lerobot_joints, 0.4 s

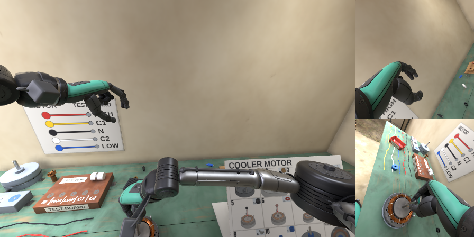R joints 81 28 -85 116 60 -61 31, 388 91 950, 0 0 -100, 50 87 0, 0, tips 14 36 124, 16 55 126, 7 45 63, -10 43 56, -22 42 51. L joints 85 67 -51 119 78 -50 22, 520 137 1239, 46 -33 -83, -68 47 -56, 41, tips 15 -19 124, 23 -75 125, 6 -74 125, -10 -40 66, -22 -39 60. Torso joints 273. Base. Camera 138 -8 1365, 92 -9 -37, -9 -100 1
{"right_j1.pos": 81.4, "right_j2.pos": 28.2, "right_j3.pos": -85.0, "right_j4.pos": 115.9, "right_j5.pos": 60.2, "right_j6.pos": -61.0, "right_j7.pos": 30.9, "right_grip.pos": 0, "right_thumb_x.pos": 14.1, "right_thumb_y.pos": 35.9, "right_thumb_z.pos": 124.4, "right_index_x.pos": 16.3, "right_index_y.pos": 55.4, "right_index_z.pos": 125.6, "right_middle_x.pos": 6.7, "right_middle_y.pos": 44.6, "right_middle_z.pos": 62.8, "right_ring_x.pos": -10.2, "right_ring_y.pos": 43.3, "right_ring_z.pos": 55.9, "right_little_x.pos": -22.0, "right_little_y.pos": 41.9, "right_little_z.pos": 51.0, "left_j1.pos": 84.5, "left_j2.pos": 66.5, "left_j3.pos": -50.8, "left_j4.pos": 119.4, "left_j5.pos": 77.8, "left_j6.pos": -49.6, "left_j7.pos": 22.4, "left_grip.pos": 42, "left_thumb_x.pos": 15.4, "left_thumb_y.pos": -19.0, "left_thumb_z.pos": 124.2, "left_index_x.pos": 23.4, "left_index_y.pos": -74.6, "left_index_z.pos": 125.5, "left_middle_x.pos": 6.2, "left_middle_y.pos": -74.4, "left_middle_z.pos": 125.0, "left_ring_x.pos": -10.1, "left_ring_y.pos": -40.1, "left_ring_z.pos": 66.0, "left_little_x.pos": -21.5, "left_little_y.pos": -38.7, "left_little_z.pos": 59.7, "t1.pos": 273.0, "forward.pos": 0.0, "left.pos": 0.0, "turn_left.pos": 0.0}

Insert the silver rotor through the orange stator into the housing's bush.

{"right_j1.pos": 81.2, "right_j2.pos": 28.1, "right_j3.pos": -85.2, "right_j4.pos": 115.7, "right_j5.pos": 59.9, "right_j6.pos": -60.8, "right_j7.pos": 30.8, "right_grip.pos": 0, "right_thumb_x.pos": 19.1, "right_thumb_y.pos": 65.9, "right_thumb_z.pos": 110.4, "right_index_x.pos": 22.0, "right_index_y.pos": 26.6, "right_index_z.pos": 110.0, "right_middle_x.pos": 6.7, "right_middle_y.pos": 44.6, "right_middle_z.pos": 62.7, "right_ring_x.pos": -10.6, "right_ring_y.pos": 43.7, "right_ring_z.pos": 55.3, "right_little_x.pos": -21.3, "right_little_y.pos": 41.1, "right_little_z.pos": 51.5, "left_j1.pos": 84.5, "left_j2.pos": 66.6, "left_j3.pos": -50.8, "left_j4.pos": 119.5, "left_j5.pos": 77.7, "left_j6.pos": -49.6, "left_j7.pos": 22.5, "left_grip.pos": 42, "left_thumb_x.pos": 15.0, "left_thumb_y.pos": -18.4, "left_thumb_z.pos": 124.2, "left_index_x.pos": 23.4, "left_index_y.pos": -75.2, "left_index_z.pos": 125.5, "left_middle_x.pos": 6.3, "left_middle_y.pos": -75.2, "left_middle_z.pos": 124.8, "left_ring_x.pos": -10.2, "left_ring_y.pos": -40.1, "left_ring_z.pos": 66.0, "left_little_x.pos": -21.3, "left_little_y.pos": -38.7, "left_little_z.pos": 59.8, "t1.pos": 273.2, "forward.pos": 0.0, "left.pos": 0.0, "turn_left.pos": 0.0}
